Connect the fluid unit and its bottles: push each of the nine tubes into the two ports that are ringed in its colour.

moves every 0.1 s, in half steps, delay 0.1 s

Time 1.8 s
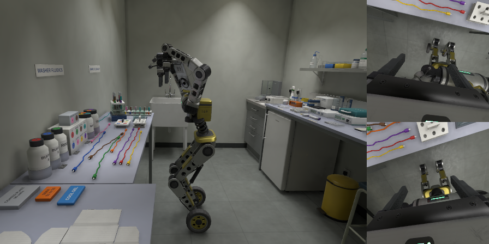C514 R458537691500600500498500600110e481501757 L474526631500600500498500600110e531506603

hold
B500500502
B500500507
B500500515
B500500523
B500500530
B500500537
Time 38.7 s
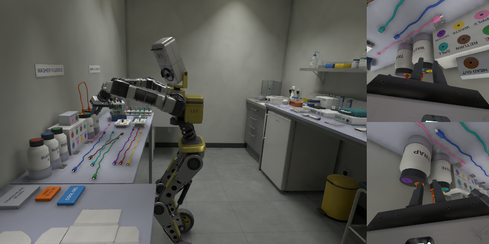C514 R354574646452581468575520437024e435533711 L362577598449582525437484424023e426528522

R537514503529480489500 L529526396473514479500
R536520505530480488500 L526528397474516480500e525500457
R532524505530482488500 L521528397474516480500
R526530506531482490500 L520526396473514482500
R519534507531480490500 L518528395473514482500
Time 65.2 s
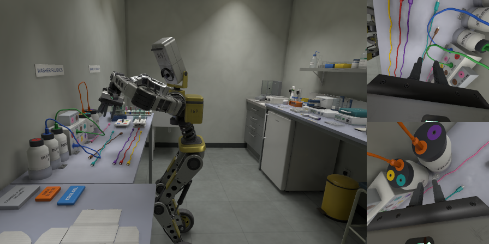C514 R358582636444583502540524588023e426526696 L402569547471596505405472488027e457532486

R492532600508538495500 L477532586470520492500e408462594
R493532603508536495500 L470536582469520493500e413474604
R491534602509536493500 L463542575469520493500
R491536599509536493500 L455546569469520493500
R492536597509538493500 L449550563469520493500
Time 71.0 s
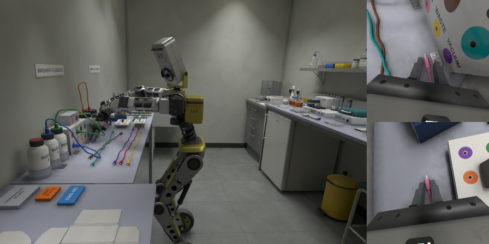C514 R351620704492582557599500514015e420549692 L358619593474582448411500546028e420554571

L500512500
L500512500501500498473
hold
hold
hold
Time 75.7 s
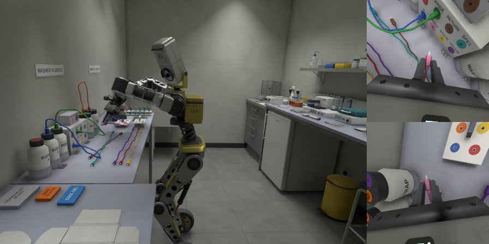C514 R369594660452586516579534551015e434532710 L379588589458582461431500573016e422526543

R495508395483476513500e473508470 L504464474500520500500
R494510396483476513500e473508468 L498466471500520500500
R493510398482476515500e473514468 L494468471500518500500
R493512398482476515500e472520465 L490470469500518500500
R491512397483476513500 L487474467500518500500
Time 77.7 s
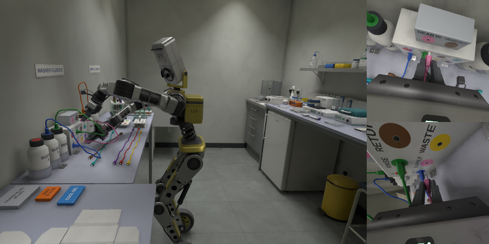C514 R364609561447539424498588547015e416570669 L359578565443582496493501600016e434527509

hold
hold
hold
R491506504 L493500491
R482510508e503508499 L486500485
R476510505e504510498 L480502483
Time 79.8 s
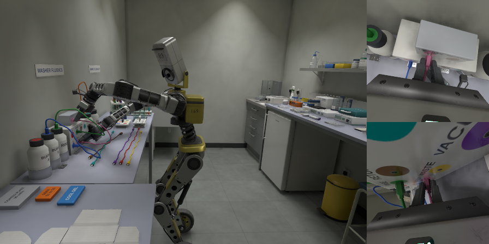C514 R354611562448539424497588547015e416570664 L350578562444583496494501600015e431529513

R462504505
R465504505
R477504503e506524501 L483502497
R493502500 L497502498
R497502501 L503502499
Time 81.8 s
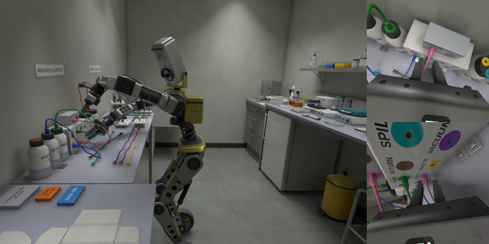C514 R361606575440550437512583554023e418572676 L360567561444582486476500597023e434523511

R541482584519530483500e502464543 L584466484499464497500
R541486584519530483500 L584478475499464497500e526468492
R541490584520530482500 L586488472500464500484e529472487
R541492584520530482500 L585500466500462500500
R543496585520530482500 L582510460499462497500
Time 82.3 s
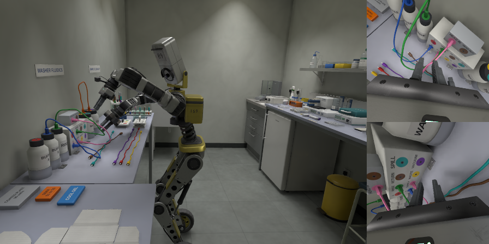C514 R373601598436569465540569561023e419564687 L383560556451581469445500584007e441514509

R541498584519530483500 L577520455499464497500
R541500584519530483500 L573528450500464500500
R543502585520530482500 L566538446500464500500e527500474
R542504587520530482500 L559546444501464498500e529496478
R540504586520530482500 L550550443501464498500e524508475
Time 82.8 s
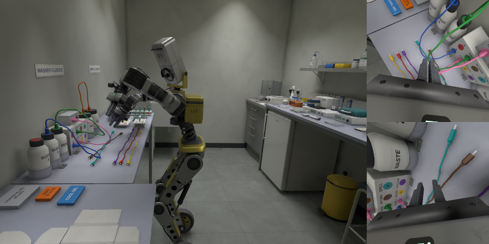C514 R384601621442582496566550556023e422559695 L403567543465582454420500561005e448514502

R540506586520530482500 L543556442499464497519
R541508584520530482500 L539560442498464499500
R541510584519530483500e514472524 L536562442500464500500
R540512586519530483500e514448527 L529564443500464500500
R540512586520530482500e517440526 L524568444500464500500
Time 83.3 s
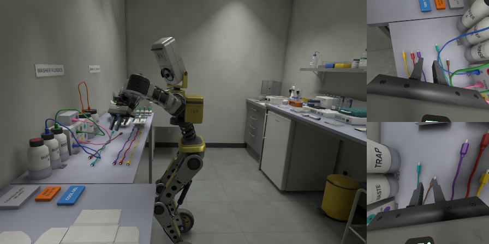C514 R395603645458587525586529542023e425555702 L414583527483582445405500530024e452520494

R540514586518530481500e518444520 L519572448500464500500
R538514585519532483500e520450521 L515572451500466500500
R534516580519530483500e515470514 L509572457500470500500
R530518571519530483500e509482508 L502568464500474500500
R521516552516528484500e499486495 L500550477500484500500
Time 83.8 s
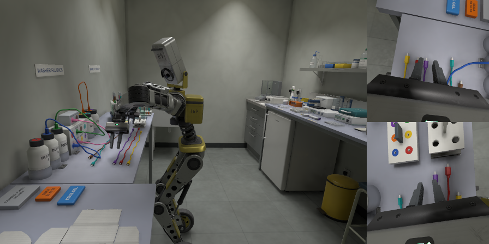C514 R405606667483586549598508519023e430542708 L418602514501582443400500499024e454531489

R511512532514522488500e493488489 L498534487
R505506515509512493500 L499516495
hold
hold
R498500499
R498502499 L499502502
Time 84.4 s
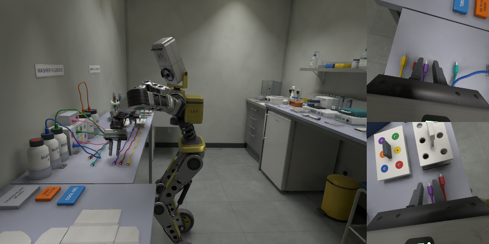C514 R408609673497582557600500506023e430539707 L418609511503582443400500494024e453534488

R500512493 L497512510
R500524484 L495524516
R500536484499500497500 L496534514
R501542491 L498540511e484530504
R500534496 L500534507e486530504
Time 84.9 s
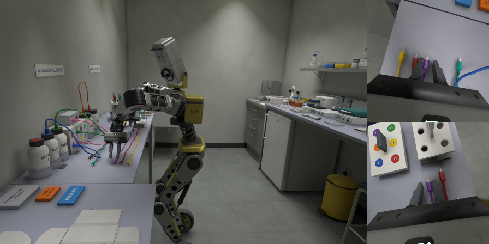C514 R408615671497582557600499506023e427542704 L417614514503582443400500494024e449535491

R499522497 L501524503500498500500e492518502
R501518498 L500518500
R500518500 L500516500
R500510500 L500510500
hold
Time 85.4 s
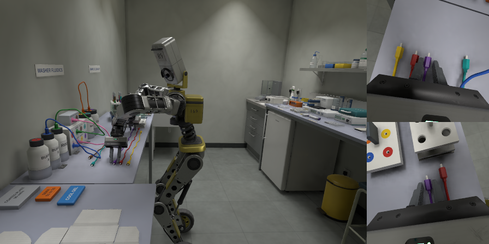C514 R408620670497582557600499506023e426545702 L417620514504582442400500493024e447541491

hold
R500504500500500500476 L500504500500500500476
hold
hold
hold
hold
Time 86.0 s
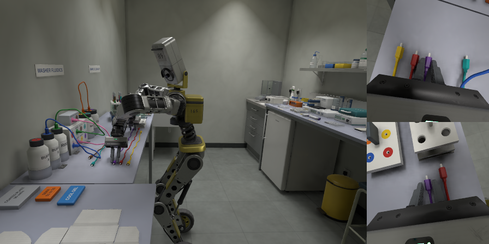C514 R408620670497582558600500506023e426545702 L417620514504581442400500493015e446541491

hold
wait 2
R501492498 L501486503
R500476496497500501500 L504464509501504498500
R498452492488506505500 L507434523500512500500
R491436488481512509500 L509414536500522500500
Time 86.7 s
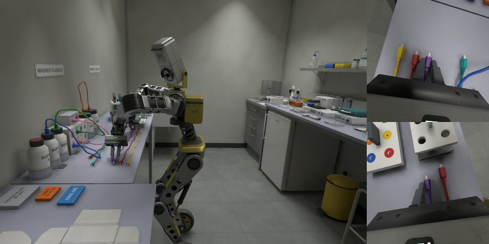C514 R408619670497582557600500506015e426544703 L417618515504582442400500494015e447539491

R480432486474514513500 L505408547500530500500
R470436487471516513500 L501414554500534500500e496450519
R460440488470518515500 L495422564500536500500e486444531
R454444487469518517500 L490428573501536498500e478450541
R450450487469516517500 L483438580499536497500e473444554
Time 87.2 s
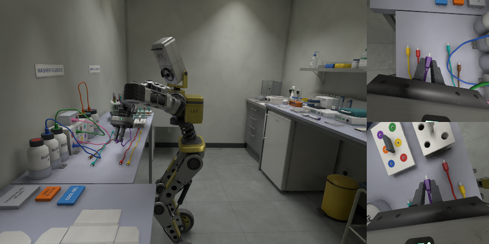C514 R402601666493593536599511491015e434537711 L418593529487582444403499522015e448527494

R446454489470516515500 L478446585500536500500e474438564
R443456490470518515500 L472456588500536500500e471450564
R442458489468518516500 L468464590500536500500e470466563
R437462489469516517500 L462476592500534500500e467480564
R437466489470516515500 L459484594502534501500e468488562
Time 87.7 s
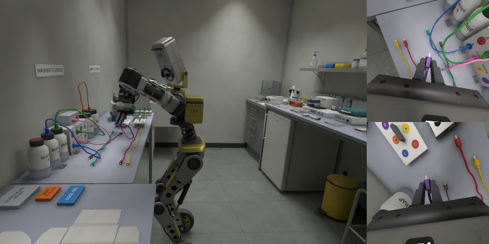C514 R389589663484598513594519472015e439536716 L413580549471582450414500551015e440513511

R436468490470518515500 L453494591503536499500e469496561
R436468490469518517500 L448502588501536498500
R436470490469516517500 L441514584500536500500
R434470489469516517500 L437526576502536501500
R432472490469516517500 L433536567502538501500
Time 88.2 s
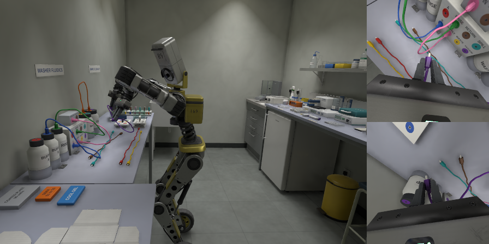C514 R369579660469594487584521450015e439537716 L398578577456582464438501578015e431513528

R433474491470518515500e493504496 L429546558502538501500e470546524
R433476491469518514500e491502492 L428556548502536501500
R432476490469518517500 L428564539502536501500
R432478490469516517500 L427568529500536500500
R433478491469516517500 L430572521500536500500
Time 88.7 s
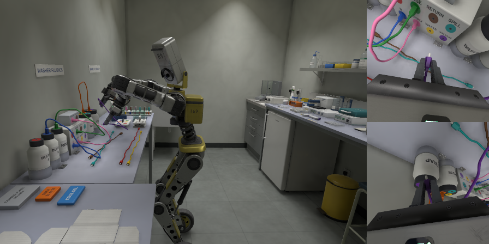C514 R351572658452581467571515431015e437539714 L379591592446582482468500595015e423525535

R435480492469518517500 L435572515502532501500
R441484493470518515500 L444568509502526501500
R456488495473516514500 L460552502500516500500
R473494498477512512500 L475534499
R488496500486508508500 L488516497
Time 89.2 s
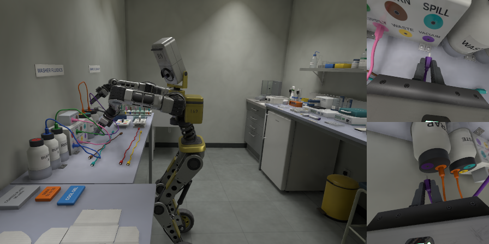C514 R335567656437565457559504419015e434544712 L364608596443582496493500600015e420537536

R497498501
R501500498500500500500
hold
L500500500
L498500499
R506506497 L493498491
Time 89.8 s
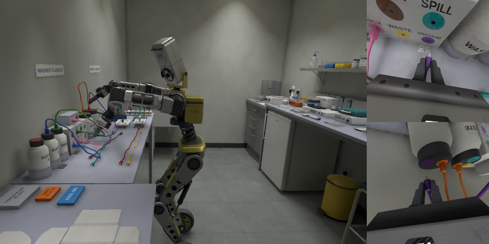C514 R333567656432558455555500417015e434545713 L362611596443582496494500600015e419539537

R514516492 L486498485
R511524493 L478498487501500503500
R508526495 L475500492
R504524498 L475500495
R502522501 L479500497
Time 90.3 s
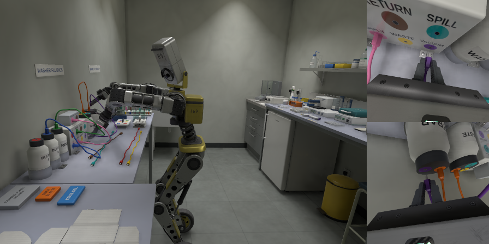C514 R335571654432558455555500417015e435546714 L357611593442582496494500600015e419539535

R500524500 L479498499
R500524500 L479500499
R500516500
L491500499
hold
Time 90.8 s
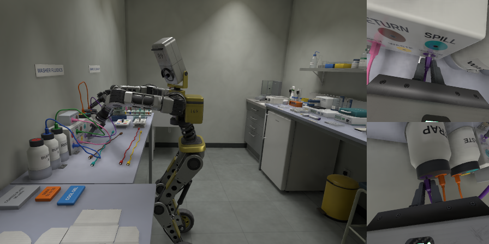C514 R335575654431557455555500417015e436548715 L353611593443582496494500600015e419540537

L494500499
hold
R500516500 L492500498
R498526499 L483500497
R498538499 L474500496
R496548500 L466502494
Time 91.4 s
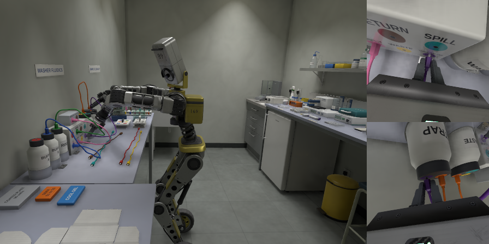C514 R335576654431556454555500417015e436549715 L353611593443582497494500600015e419541537

R496560500 L460502493
R496558500
R496550500
R498532499 L481500496
R501512498 L494500499
